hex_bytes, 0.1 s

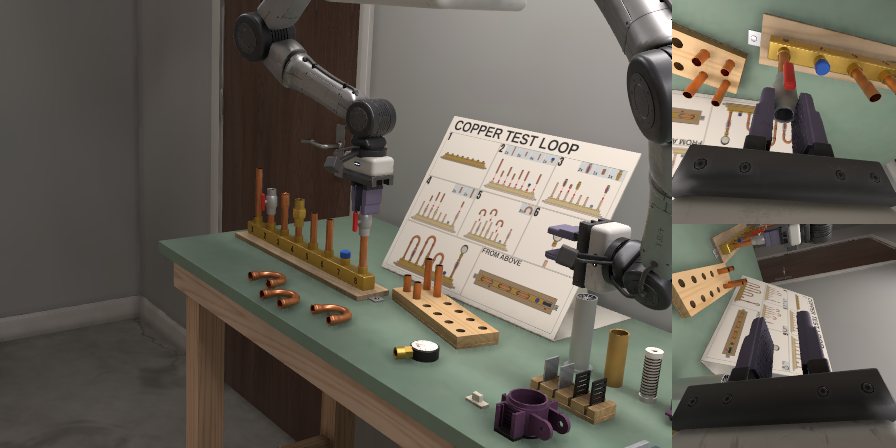R 354 353 1257, -57 1 82, 0 -100 1, 27. L 77 408 1652, 0 100 0, -59 0 81, 20. Base. Camera 586, 1 26 97, 100 -5 0

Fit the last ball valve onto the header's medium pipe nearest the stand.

800800800800800800B7D804800834800800800FEE800800800
